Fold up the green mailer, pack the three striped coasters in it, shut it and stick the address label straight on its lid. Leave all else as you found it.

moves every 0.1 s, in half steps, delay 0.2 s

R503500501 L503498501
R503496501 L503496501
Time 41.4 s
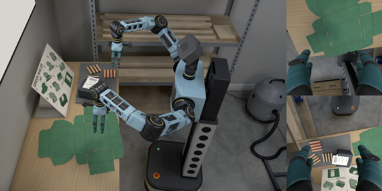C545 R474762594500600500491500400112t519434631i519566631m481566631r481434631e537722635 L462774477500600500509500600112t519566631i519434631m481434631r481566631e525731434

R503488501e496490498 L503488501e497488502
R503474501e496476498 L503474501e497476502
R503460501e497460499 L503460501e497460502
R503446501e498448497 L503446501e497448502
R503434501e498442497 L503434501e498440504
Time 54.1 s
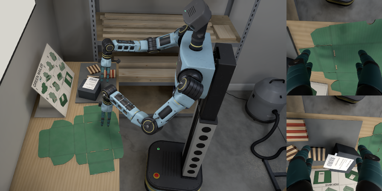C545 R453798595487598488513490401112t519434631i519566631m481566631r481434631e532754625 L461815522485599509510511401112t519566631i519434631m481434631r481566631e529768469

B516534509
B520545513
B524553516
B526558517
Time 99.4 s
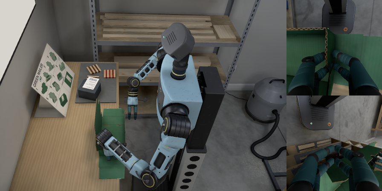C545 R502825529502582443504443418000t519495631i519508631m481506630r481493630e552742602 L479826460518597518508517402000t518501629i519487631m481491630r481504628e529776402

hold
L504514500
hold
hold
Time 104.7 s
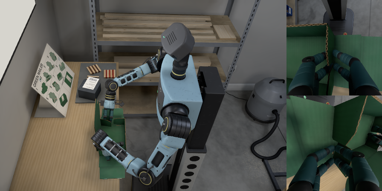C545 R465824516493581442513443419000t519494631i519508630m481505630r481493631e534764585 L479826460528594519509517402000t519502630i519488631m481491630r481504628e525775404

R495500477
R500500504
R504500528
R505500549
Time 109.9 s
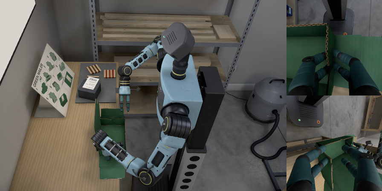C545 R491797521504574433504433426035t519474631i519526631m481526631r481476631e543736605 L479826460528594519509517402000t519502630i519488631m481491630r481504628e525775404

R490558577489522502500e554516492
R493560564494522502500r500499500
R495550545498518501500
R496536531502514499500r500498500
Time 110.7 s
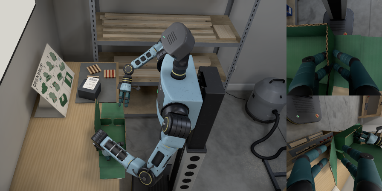C545 R487809540490569428490427432035t519474631i519526631m481526631r481474631e554733605 L479826460528594519509517402000t519502630i519488631m481491630r481504628e525775404

R439492531512506497500
R438508537511506498500
R436524540511504498500
R432534545511504498500
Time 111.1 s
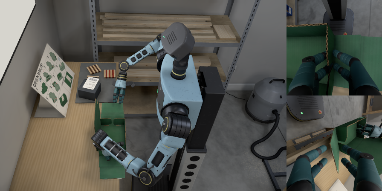C545 R478807545488573433487432428035t519474631i519526631m481526631r481474631e548731606 L479826460528594519509517402000t519502630i519488631m481491630r481504628e525775404

R430538546512504497500
R432536543511504498500
R451526531509504499500
hold
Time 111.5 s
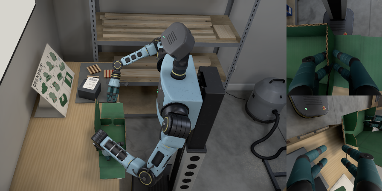C545 R467812553488577437485436425035t519474631i519526631m481526631r481474631e543739604 L479826460528594519509517402000t519502630i519488631m481491630r481504628e525775404

hold
hold
R499500498
hold
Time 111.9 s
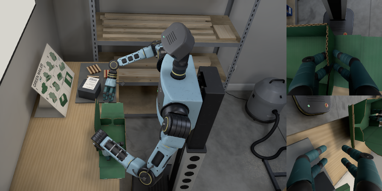C545 R463815556487579439484438423035t519474631i519526631m481526631r481474631e539744601 L479826460528594519509517402000t519502630i519488631m481491630r481504628e525775404

R500502496498500501500
R501510483489500502500
R503522467477500505500t500499500i500501500m500501500r500499500
R504528457471500506500
R503524453467498507500t500496500i500505500m500504500r500496500
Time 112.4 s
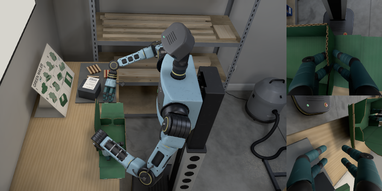C545 R462815555487577437484436425035t519474631i519526631m481526631r481474631e539744601 L479826460528594519509517402000t519502630i519488631m481491630r481504628e525775404

R502504451471494506500t500496500i500504500m500504500
R503482448474490504500t500495500i500505500m500505500r500495500
R503464444477486505500t500495500i500506500m500505500r500495500
R500456441479484504500t500495500i500506500m500506500r500494500
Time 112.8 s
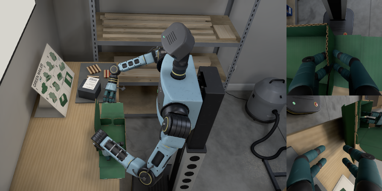C545 R463818548486565425487424436043t519470631i519529631m481529631r481471631e541752596 L479826460528594519509517402000t519502630i519488631m481491630r481504628e525775404

R499458434483478506500t500496500i500505500m500505500r500495500
R499464430487476506500t500495500i500506500m500506500r500494500
R499474423491474508500i500506500
R498480421494476509500t500496500i500508500m500504500r500495500
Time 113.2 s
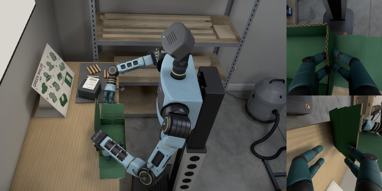C545 R463812538491556418495417444053t519465631i519534631m481535631r481465631e539755594 L479826460528594519509517402000t519502630i519488631m481491630r481504628e525775404

R498486418496476512500i500507500m500503500r500497500
R499490420499478513500t500497500i500508500m500503500r500497500
R499502420504486514500e478516481
R503514425511494514500
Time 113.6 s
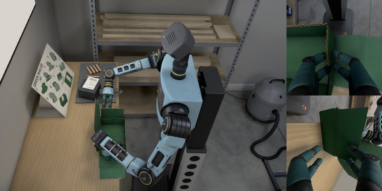C545 R463809526500553415507415447064t519460631i519540631m481539631r481460631e535758591 L479826460528594519509517402000t519502630i519488631m481491630r481504628e525775404

R506524437522508512500
R510530451529520508500i500502500m500499500r500501500
R512532462536526505500t500505500i500493500m500493500r500508500
R511532469540526503500t500511499i500482499m500483498r500517498
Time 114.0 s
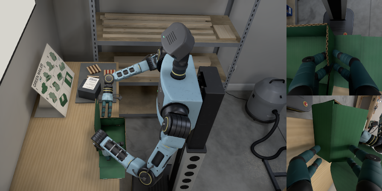C545 R463811516499558419514420442069t519459631i519544631m481541631r481459631e533761588 L479826460528594519509517402000t519502630i519488631m481491630r481504628e525775404

R508530476544518506500t500522496i500465493m500467492r500533492
R505528482545510505500t500525494i500460489m500464488r500536488
R505524485544504506500t500515497i500478495m500483495r500521494
R502520485543502504500t500509499i500494499m500495499r500512497
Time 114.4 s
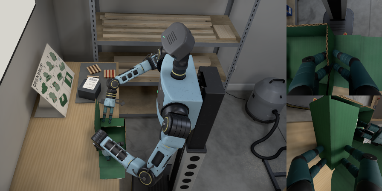C545 R465816513488574434507435425039t518470630i519526629m481519628r481475629e534759589 L479826460528594519509517402000t519502630i519488631m481491630r481504628e525775404

R502518485540502503500t500500501i500505501m500502501r500501500
R501520487539500502500t500498503i500511504m500514505r500494503
R502520492536500501500i500511504m500516505r500493504
R500518496534500502500t500503500i500497501m500500502r500503501
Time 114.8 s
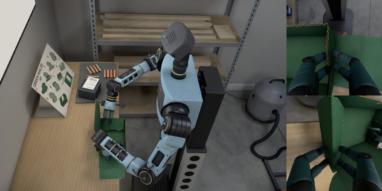C545 R465819512484587453508454411028t518475629i519519628m481515627r481479628e530760588 L479826460528594518509517402000t519502630i519488631m481491630r481504628e525775404

R499512503534500502500t500518494i500470489m500473490r500527490
R498510504533500503500t500529487i500454473m500456475r500543475
R499506503527500502500t500530485i500456469m500459472r500544470
R500504500520498502500t500525488i500467477m500468478r500540472
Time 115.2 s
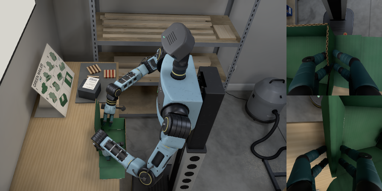C545 R465821513483594471508472404018t518479629i519514628m481513628r481481629e527763584 L479826460528594519509517402000t519502630i519488631m481491630r481504628e525775404

R502502503515498502500i500468478m500469479
R500502504513498501500m500470480
R500502507513498501500
R500502507514498500500
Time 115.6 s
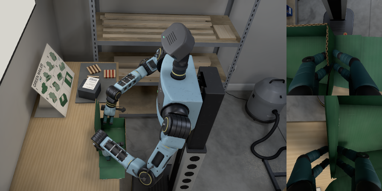C545 R465822513482596481509482402014t518481628i519511627m481510627r481482629e524764581 L479826460528594519509517402000t519502630i519488631m481491630r481504628e525775404

R499502510514496500500
R499502510514496500500m500470481r500541471
hold
R499504510
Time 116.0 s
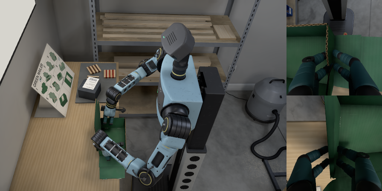C545 R465822513482597486509488401014t518482628i519512627m481510627r481482629e523765580 L479826460528594519509517402000t519502630i519488631m481491630r481504628e525775404

hold
hold
Ri500466477r500541469
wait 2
R500502512m500471482
R500498512
R500496512
R499494510
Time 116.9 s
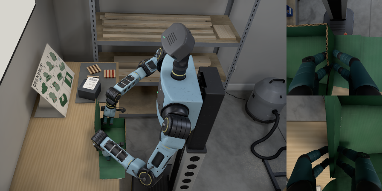C545 R465822513482598488510490401013t518483628i519513627m481510627r481483629e522765579 L479826460528594519509518402000t519502630i519488631m481491630r481504628e525775404

R499494510
hold
Ri500465476m500471483r500541468
hold
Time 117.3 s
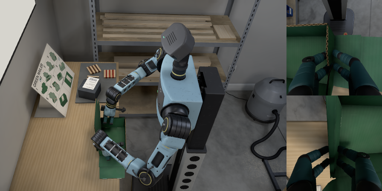C545 R465821513482598488510490401013t518483628i519513627m481511627r481483629e522765579 L479826460528594520509518402000t519502630i519488631m481491630r481504628e525775404

hold
R498498508
R498494508
R498492508
R500490507
Rt501521489i500465475r500541467
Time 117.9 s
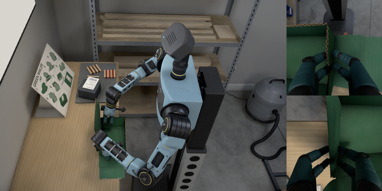C545 R465821513482598488510490401013t518483628i519513627m481511628r481483629e522765579 L479826460528594520509518402000t519502630i519488631m481491630r481504628e525775404

hold
R499498510
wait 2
R500502507504500500500t499519491i500467479m500474486r500538471
R500506507507500500500t499517492i500469481m500476488r500536473
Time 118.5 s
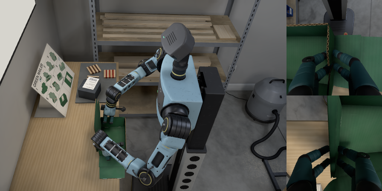C545 R465820513482598489510490401013t519484628i519513627m481511628r481484629e522764579 L479826460528594520509518402000t519502630i519488631m481491630r481504628e525775404

R499510506t500516493i500471482m500478490
R500512504510500501500t500515494i500472484m500479491r500535475
R499514503t500514494i500473484m500480491r500534475
R501514502513500501500t500512495i500476487m500484494r500530480
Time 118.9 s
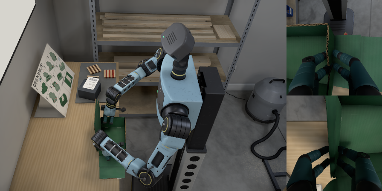C545 R465821513482598490509492401014t518483628i519514627m481512628r481484629e522765579 L479826460528594520509518402000t519502630i519488631m481491630r481504628e525775404

R501514497520500502500t500508497i500481491m500489496r500525484
R501512494530502502500t500506498i500485494m500492498r500521488
R502514492536504501500t500504499i500488495m500495499r500519490
R500514493537506503500t500509497i500484493m500492498r500526486
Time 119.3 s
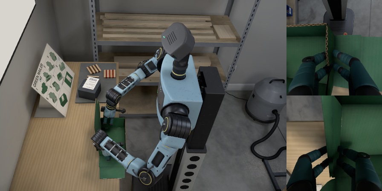C545 R465822513481598496508498400014t518482629i519513627m481511628r481483629e521766577 L479826460528594519509517402000t519502630i519488631m481491630r481504628e525775404

R502514496527504502500t500520491i500473484m500478489r500538473
R502512499t500525487i500469481m500473484r500543466
R501510502i500470482m500474485
R500508504t500525487i500472484m500476487r500543465
